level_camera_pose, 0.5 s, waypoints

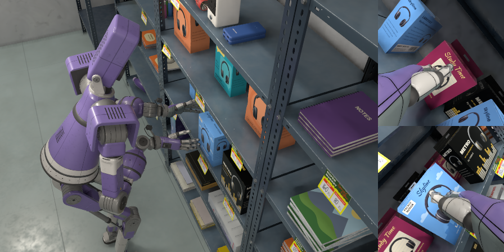R -30 1343 1298, 52 18 84, 83 14 -54, 33, tips 68 88 87, 32 131 108, 5 141 114, -21 132 109. L 23 1339 1414, 86 16 -49, -47 -17 -87, 33, tips 69 -88 86, 32 -131 108, 6 -140 114, -21 -132 109. Base. Camera 1467, 0 71 71, 100 0 0
R492836575552518584583514446033t500500500i500500500m500500500r500500500 L506835604586516451453483413033t500500500i500500500m500500500r500500500 B500500500

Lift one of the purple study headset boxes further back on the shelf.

R489836605562517576576512436033i500499500m500500501 L506835625583514446447485416033
